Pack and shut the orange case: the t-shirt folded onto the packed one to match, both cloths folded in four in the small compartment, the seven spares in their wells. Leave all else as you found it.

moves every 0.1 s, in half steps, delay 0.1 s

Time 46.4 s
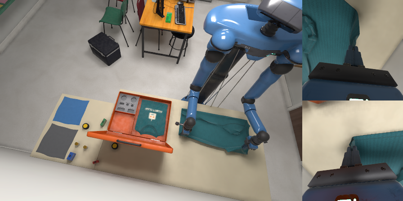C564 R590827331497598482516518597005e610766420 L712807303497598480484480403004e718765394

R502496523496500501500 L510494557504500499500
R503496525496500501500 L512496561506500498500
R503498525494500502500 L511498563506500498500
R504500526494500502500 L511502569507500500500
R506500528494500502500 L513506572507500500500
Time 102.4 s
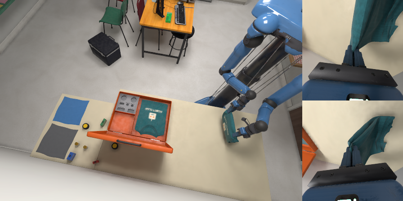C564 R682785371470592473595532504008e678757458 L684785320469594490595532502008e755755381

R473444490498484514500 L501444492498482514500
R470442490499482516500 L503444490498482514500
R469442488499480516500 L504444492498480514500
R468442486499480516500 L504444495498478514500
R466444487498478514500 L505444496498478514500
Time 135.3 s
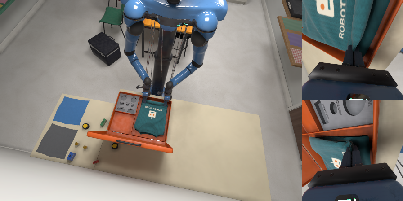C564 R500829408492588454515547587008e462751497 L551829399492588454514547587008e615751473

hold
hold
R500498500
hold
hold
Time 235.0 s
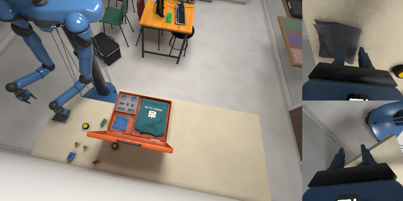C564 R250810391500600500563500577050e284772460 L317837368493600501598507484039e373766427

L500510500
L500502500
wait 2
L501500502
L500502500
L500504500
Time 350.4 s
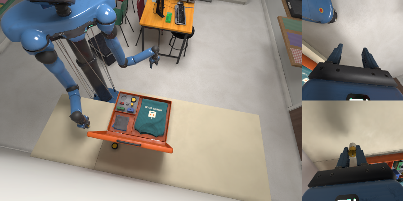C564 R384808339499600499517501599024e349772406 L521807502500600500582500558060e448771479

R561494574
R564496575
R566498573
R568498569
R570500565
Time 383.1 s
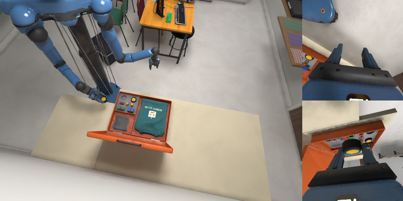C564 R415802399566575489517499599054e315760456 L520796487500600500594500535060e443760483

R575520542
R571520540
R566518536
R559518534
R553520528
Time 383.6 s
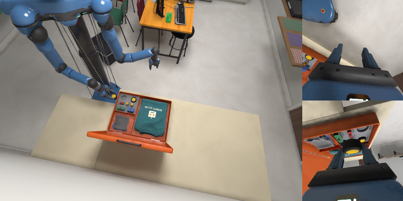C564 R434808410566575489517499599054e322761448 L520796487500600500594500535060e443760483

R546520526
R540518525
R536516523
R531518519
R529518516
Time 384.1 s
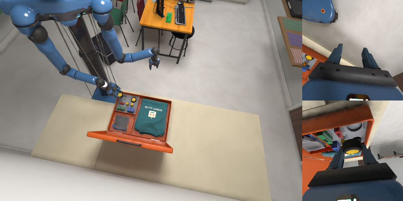C564 R445813416566575489517499599054e330761445 L520796487500600500594500535060e443760483

R526518516
R523514515
R511508509
hold
hold
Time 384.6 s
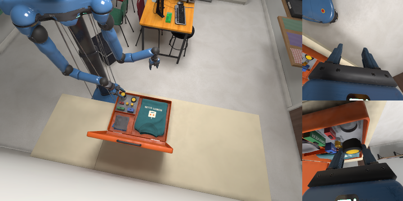C564 R450817419566575490517499599054e334761444 L520796487500600500594500535060e443760483

hold
hold
hold
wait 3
R500512500
R500524500
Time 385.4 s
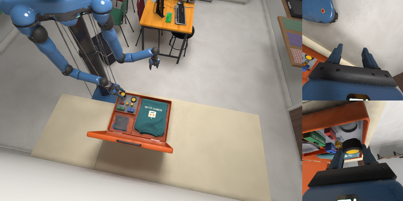C564 R449817419566575490517499599054e334761444 L520796487500600500594500535060e443760483

R500532500
R500534500
R500532500
R500528500
R500520500
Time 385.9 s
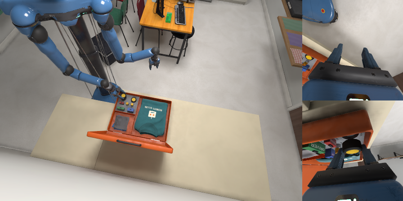C564 R449826419566575490517499599054e336761443 L520796487500600500594500535060e443760483

R499512498
R497506500
R498502501
hold
hold
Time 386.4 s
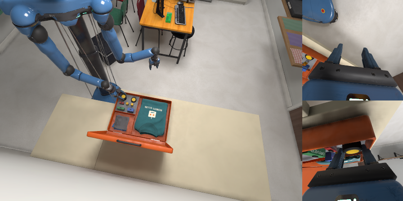C564 R449828419566575490517499599054e337761443 L520796487500600500594500535060e443760483

hold
R500502500
R500506500
R500508500
R500510500
R500510500
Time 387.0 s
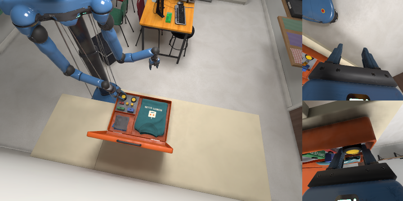C564 R449830419566575490517499599054e337761443 L520796487500600500594500535060e443760483

R500510500
R500510500
R498510501
R500500500
hold
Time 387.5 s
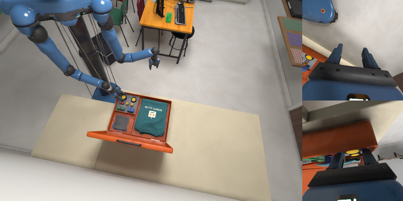C564 R449832419566574490517499599054e338761443 L520796487500600500594500535060e443760483

hold
R500498500
hold
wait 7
R498500501
R497500502
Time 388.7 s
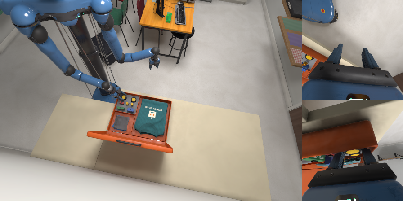C564 R449832419566575490517499599054e338761443 L520796487500600500594500535060e443760483

R496502501
R497504500
R498506501
R500508500
R500508500
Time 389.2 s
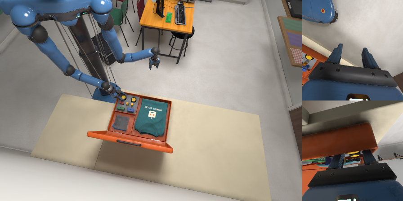C564 R449833419566574489517499599054e338761443 L520796487500600500594500535060e443760483

R500506500
R500506500
R500508500
R500510500
R500500500
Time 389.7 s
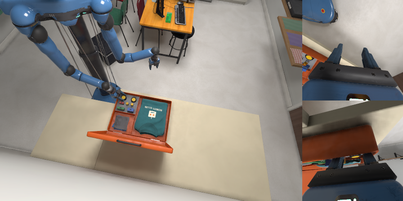C564 R449834419566574489517500599054e338761443 L520796487500600500594500535060e443760483

hold
hold
hold
hold
hold
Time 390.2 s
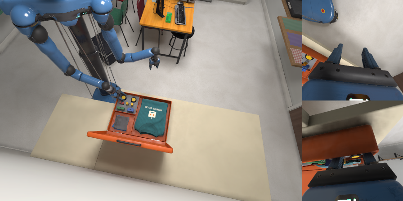C564 R449834419566575489517499599054e338761443 L520796487500600500594500535060e443760483

R501500502500500500515
R501500502500500500508
hold
hold
hold
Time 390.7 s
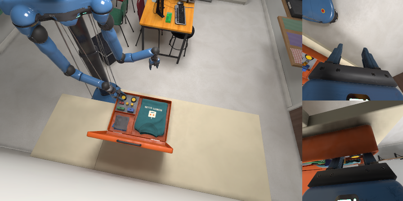C564 R449834419566574489517499599060e338761443 L520796487500600500594500535060e443760483

hold
hold
hold
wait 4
R496492501
R491480501
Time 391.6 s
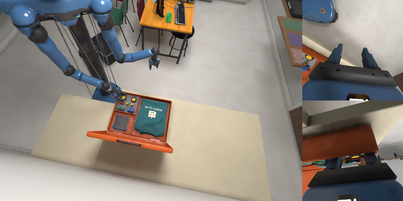C564 R449834419566574489517499599062e337761443 L520796487500600500594500535060e443760483

R484466502
R478452504
R481456504
R490478503
hold
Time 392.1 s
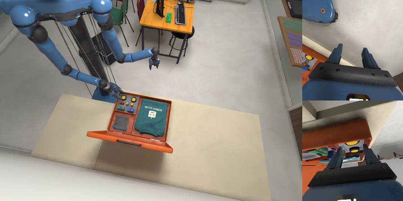C564 R444824420566574489517499599062e330761445 L520796487500600500594500535060e443760483

hold
hold
hold
R492488499 L500500490499498498500
R484476499 L499500478496496495500
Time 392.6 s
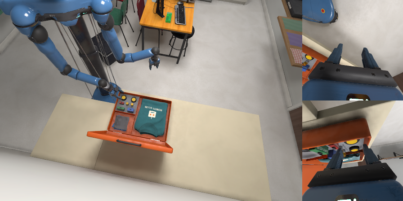C564 R444824420566575489517499599062e330761445 L520796487500600500594500535060e443760483

R477468499 L499498471495496494500
R470464500 L499498468495494494497
R463460497 L500498466495492494500
R455458496 L500498463495492494500
R447458492500502503500 L501496460493494493500
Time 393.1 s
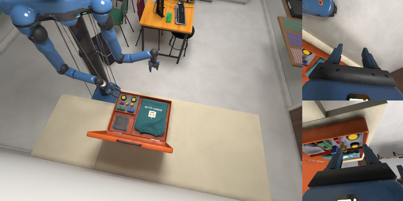C564 R436814419566574489517499599062e320761448 L520796478506600496591496540057e440761482

R439458487501506504500 L498494457493492493500
R435458483501506504500 L498492452491492494500
R433462479501506504500 L498492447491492494497
R435468475501506504500 L497490445491490494500
R440474475501504504500 L496488441489490495500
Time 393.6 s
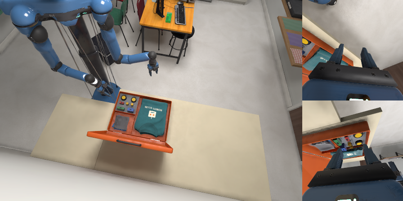C564 R419803415563577487521499598062e307758454 L520794465513599490588493548054e437761482

R446480477500504503500 L496486436486490495500
R456486480500504503500 L496486434486492495497
R463490483500504503500 L494484430488492497500
R469492485 L493480426486490498500
R483496490 L492478421483490497500
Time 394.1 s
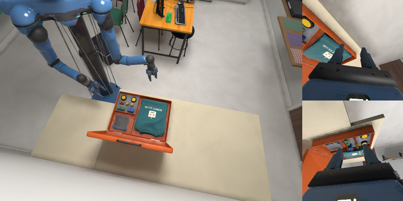C564 R406798409560579485525500597062e303756462 L519790446518596480583496556051e436761480

R495498496 L493476419483490497500
L490474415484490499500
L489472414484490502496
L488470412482490503500
L486468409482490503495
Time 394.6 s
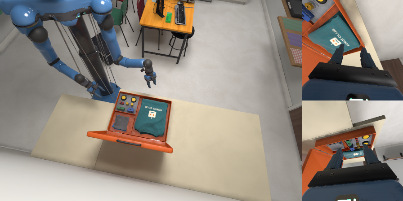C564 R404798409560579485525500597062e303756462 L516783423522592468576504564051e440760477

L485468407481490504500
L485466407481490504500
L483462406480492507500
L484460403480492507497
L481460403481490509500
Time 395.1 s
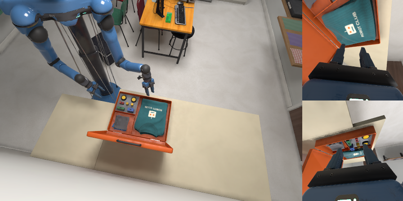C564 R404798409560579485525500597062e303756462 L512774400521587456570518569046e444759470

L479458404480492510500
L479456404481492511500
L481456405482492513497
L479454406482492513500
L477454408482494513500
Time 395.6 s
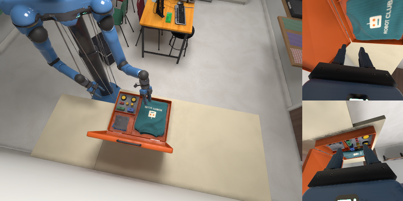C564 R404798409560579485525500597062e303756462 L507762370517580442560538570040e452754455

L477454408482494516500
L477452410482494516497
L478452415483494515500
L479452416485494516500
L478452419486496518500
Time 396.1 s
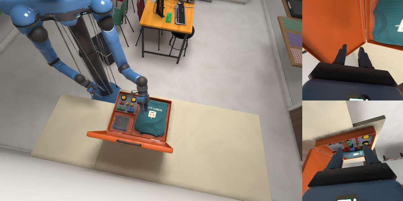C564 R404798409560579485525500597062e303756462 L500749345510572431549557566037e456746441

L476454423486496518500
L478454425486496518500
L478454429489496518496
L479454434489496518500
L479456436489498518495
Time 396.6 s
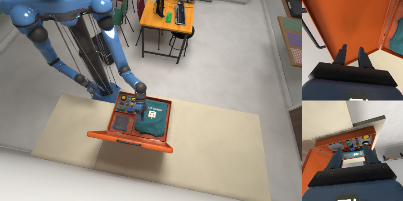C564 R404798409560579485525500597062e303756462 L495737326502564424536571561037e459739431

L479458441490498517500
L480460445490498517500
L481462450491498519500
L482462451493498517500
L483464456493500515500
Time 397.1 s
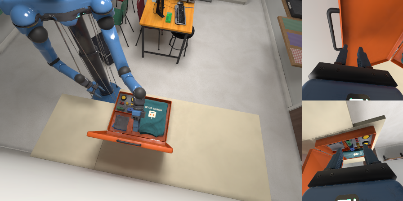C564 R404798409560579485525500597062e303756462 L489725308492556418520582554032e461727419

L482466459493500515497
L485470462493498515500
L488472469495498514500
L493482483
L496494495500500503500
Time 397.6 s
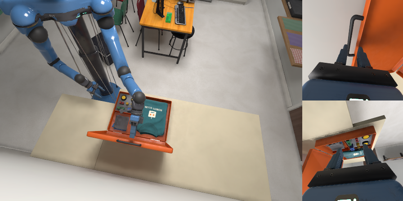C564 R404798409560579485525500597062e303756462 L485717297486550415508586550029e462719413

hold
hold
hold
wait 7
L500500497
L500502493
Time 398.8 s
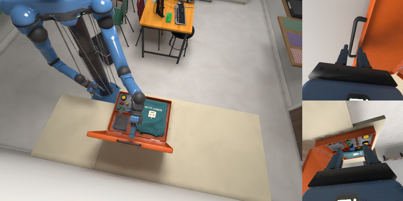C564 R404798409560579485525500597062e303756462 L484717297486550415508586550029e462719413

L497502490
L497504490
L497504490499502498500
L497504490
L499502491
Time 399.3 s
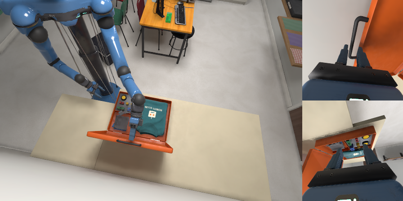C564 R404798409560579485525500597062e303756462 L484718294485550415509587549029e462717412

L499502491
L497502490
L497504490
L499506491
L499504491
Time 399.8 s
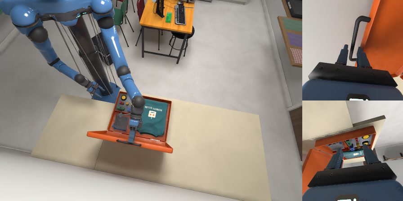C564 R404798409560579485525500597062e303756462 L484719291485550415509587549029e461715410

L499504491
L499504491
L499504491
L499504491
L499506491
